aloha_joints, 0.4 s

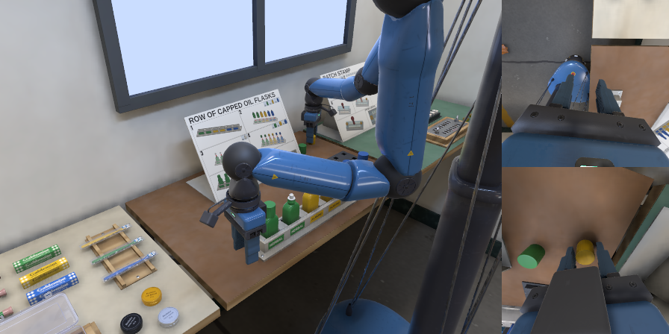R joints 35 23 55 0 -78 -40, 469 -488 26, -1 0 -100, 8 -100 0, 41. L joints 35 -13 120 0 -107 -155, 301 370 147, 0 0 -100, 86 -51 0, 43. Torso joints 831. Base. Camera -23 905 710, 43 -76 -49, -87 -48 -2
[0.614, -0.224, 2.092, 0.003, -1.870, -2.714, 0.46, 0.611, 0.395, 0.957, -0.001, -1.359, -0.692, 0.43, 0.831, 0.000, 0.000, 0.000]

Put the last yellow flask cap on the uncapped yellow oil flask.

[0.615, -0.225, 2.092, 0.003, -1.870, -2.714, 0.46, 0.611, 0.388, 0.981, -0.001, -1.375, -0.692, 0.24, 0.831, 0.000, 0.000, 0.000]
